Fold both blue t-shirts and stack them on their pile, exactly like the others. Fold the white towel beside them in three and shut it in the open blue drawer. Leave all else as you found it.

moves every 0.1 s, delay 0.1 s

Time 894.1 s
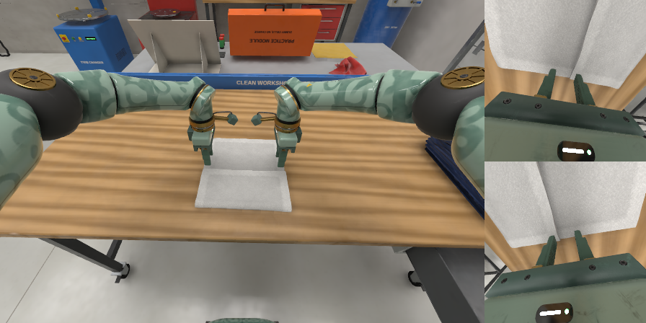C549 R529614358500600495501505600036e571534308 L471618358500600495498495400036e429534309 E500549

R500481501502500500504 L500481500502500500504
R501482500 L500482500
R500483499 L500483499
R500489499 L500490499
L500496499
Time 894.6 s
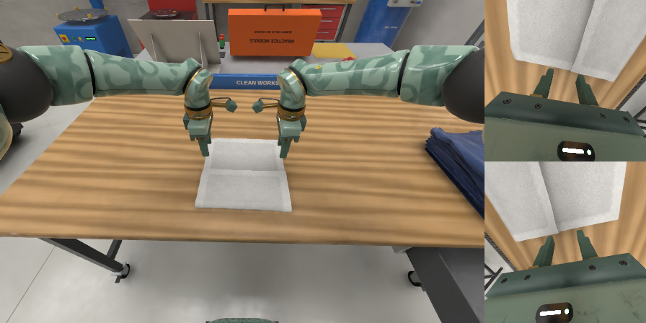C549 R529604358500600500501500600044e575526307 L471607359500600500498500400044e426527308 E500549

hold
hold
hold
B502500500
B504500500
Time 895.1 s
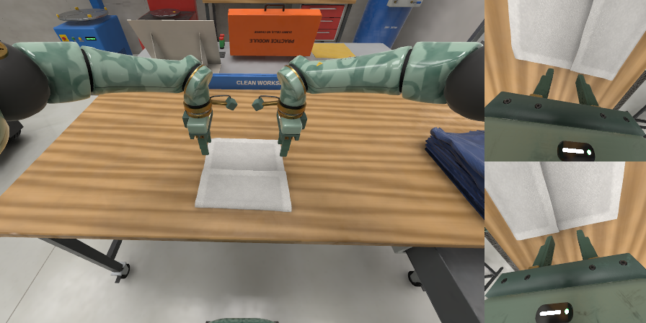C549 R529603358500600500501500600044e575526307 L471606359500600500498500400044e426526307 E500549

B507500499
B510500499
B513500499
B515500499
B517500499
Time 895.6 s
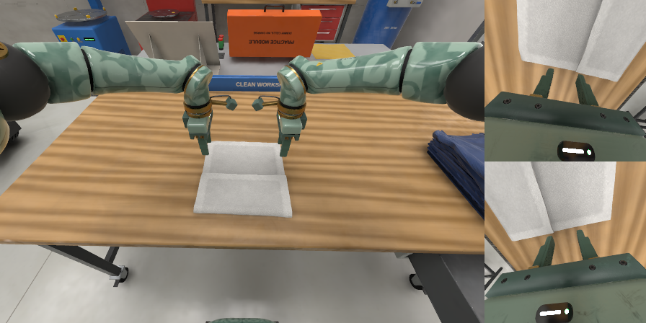C549 R529603358500600500501500600044e575526306 L471606359500600500498500400044e426526307 E500549

B518500499
B520500499
B521500499
B521500498
B520499498
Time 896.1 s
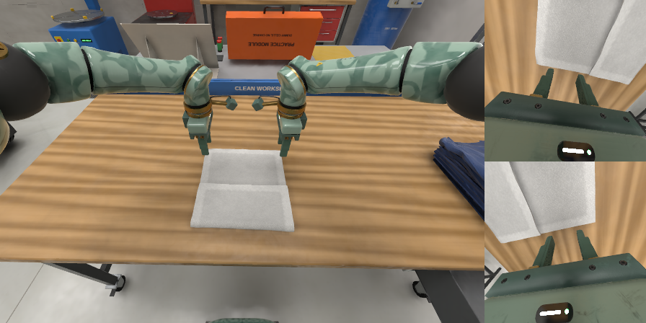C549 R529603358500600500501500600044e575526306 L471606359500600500498500400044e426526306 E500549

B520499499
B519500499
B517500499
B515500499
L500499499 B513500499
